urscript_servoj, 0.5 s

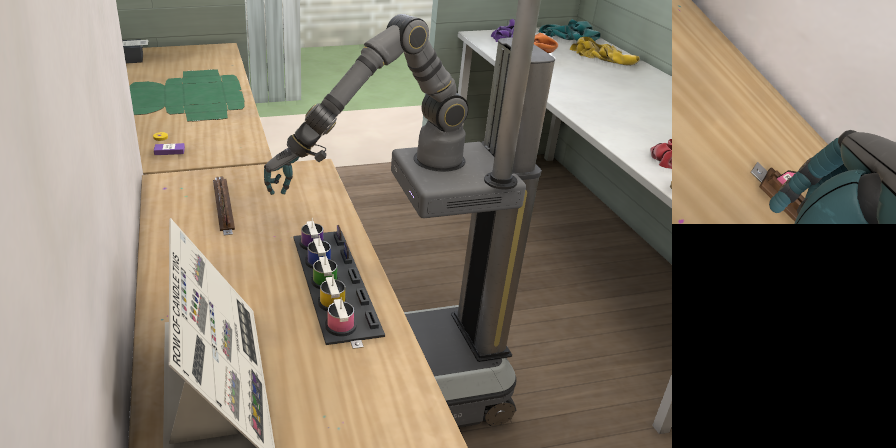R joints -11 24 10 105 -54 20 67, 553 142 120, 5 1 -100, 100 -3 5, 7, tips 12 25 105, 13 53 105, 5 36 63. Torso joints 589. Base. Camera 746 1657 971, -19 -83 -53, -98 22 1
servoj([-0.1882, 0.4273, 0.1676, 1.8369, -0.9432, 0.3495, 1.1705])
rq_move(234)
set_thumb([0.012, 0.025, 0.105])
set_index([0.013, 0.053, 0.105])
set_middle([0.005, 0.036, 0.063])
set_torso([0.589])
set_base([0.000, 0.000, 0.0000])

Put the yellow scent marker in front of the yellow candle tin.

servoj([0.2815, 0.7355, 0.4536, 1.3948, -0.6524, 0.4629, 0.4728])
rq_move(233)
set_thumb([0.013, 0.025, 0.105])
set_middle([0.005, 0.037, 0.062])
